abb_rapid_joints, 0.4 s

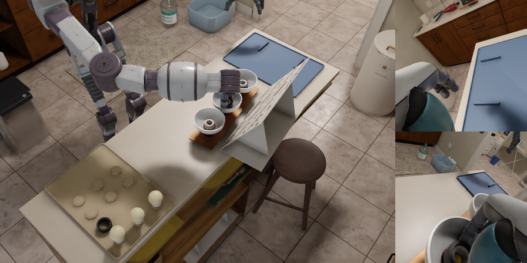R joints 99 1 -80 54 111 -82 -80, 735 221 93, 0 1 -100, -63 78 1, 31, tips 22 23 154, 22 93 155, 8 54 93. L joints 119 119 -95 137 55 -77 66, 382 612 195, 0 0 -100, -70 -71 0, 119, tips 22 22 148, 30 -138 149, 6 -138 150. Torso joints 491. Camera 1557 -551 1267, -50 38 -78, 60 80 0
T_ROB_R: MoveAbsJ [99.2,1.0,-80.4,54.0,111.3,-82.1,-79.6], vmax, fine, tool0;
T_ROB_R: g_MoveTo 30.6;
T_ROB_R: Set_thumb [21.6,22.7,153.6];
T_ROB_R: Set_index [21.8,93.2,154.8];
T_ROB_R: Set_middle [8.5,54.2,92.9];
T_ROB_L: MoveAbsJ [118.7,119.3,-94.8,137.0,55.2,-77.1,65.9], vmax, fine, tool0;
T_ROB_L: g_MoveTo 119.0;
T_ROB_L: Set_thumb [21.8,22.0,147.5];
T_ROB_L: Set_index [30.4,-137.9,148.7];
T_ROB_L: Set_middle [5.7,-138.0,149.7];
Set_torso [491.2];

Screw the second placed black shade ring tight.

T_ROB_R: MoveAbsJ [100.7,7.3,-84.6,65.8,108.5,-66.4,-55.6], vmax, fine, tool0;
T_ROB_R: g_MoveTo 14.0;
T_ROB_R: Set_thumb [22.0,30.0,152.9];
T_ROB_R: Set_index [23.1,85.5,153.8];
T_ROB_R: Set_middle [8.5,54.2,89.9];
T_ROB_L: MoveAbsJ [118.8,119.5,-94.7,137.0,55.5,-76.9,65.6], vmax, fine, tool0;
T_ROB_L: Set_thumb [21.3,22.5,147.1];
Set_torso [490.2];
